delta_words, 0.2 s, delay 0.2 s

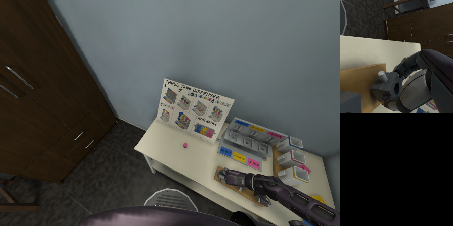R 278 675 132, -3 85 53, -100 1 -6, 30, tips 13 17 104, 20 61 105, 5 60 105, -8 34 52, -17 33 47. Base. Head 7 52. Camera 730, 0 79 61, 100 0 0

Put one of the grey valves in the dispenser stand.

R up 26 tipaway 0 close 15t502527491i499486497m500487496r500500497l500500498
